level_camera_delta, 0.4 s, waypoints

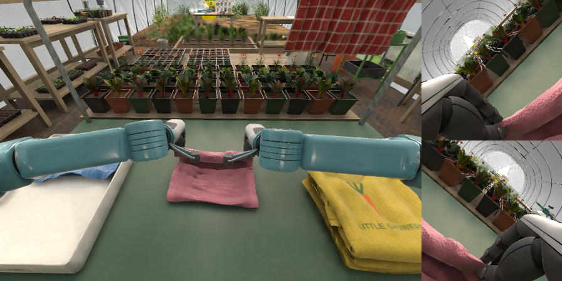R 111 365 384, 0 96 29, 8 -29 95, 0, tips 16 38 124, 21 51 126, 4 50 126. L -92 364 403, 0 96 29, -7 29 -95, 0, tips 16 -37 124, 21 -52 126, 6 -52 126. Base. Head 0 40. Camera 452, 0 64 77, 100 0 0

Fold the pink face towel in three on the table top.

R497521456509500500500t503532484i497478488m501488493 L496522458509500501500t503469485i498523489m499514493 B500500500
